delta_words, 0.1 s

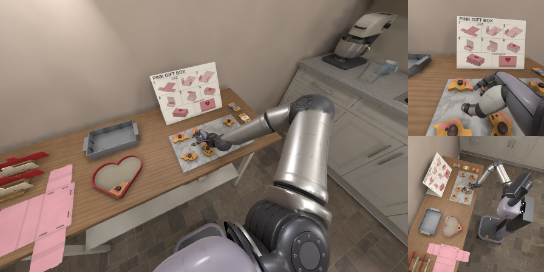R -56 564 414, -71 71 0, -1 0 100, 23, tips 13 15 104, 12 64 105, 5 37 62, -8 34 55. Base. Camera 662, 0 79 62, 100 0 0

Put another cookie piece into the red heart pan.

R right 67 away 43 cw 3 open 1t500501500i500500500m500500499r500500500 B500500500
